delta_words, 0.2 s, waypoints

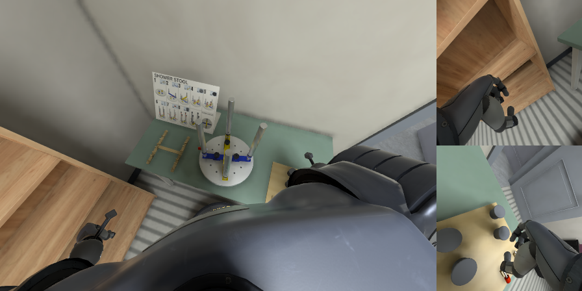R 464 746 142, -15 96 -24, 99 16 2, 14, tips 17 26 106, 17 67 107, 6 44 74, -10 40 66, -22 39 59. L -456 688 -28, 0 100 0, 94 0 -34, 14, tips 17 -27 106, 17 -67 108, 6 -44 74, -10 -40 66, -21 -39 60. Base. Head -20 62. Camera 821, 0 88 47, 100 0 0

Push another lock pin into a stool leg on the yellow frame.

R left 2 down 14 near 38 tipnear 5 cw 6 tipright 4 open 1t500500500i499500501m500500500r500500500l500500499 L right 0 close 1t499500500i500500500m500500499r500500499l500499500 E501500
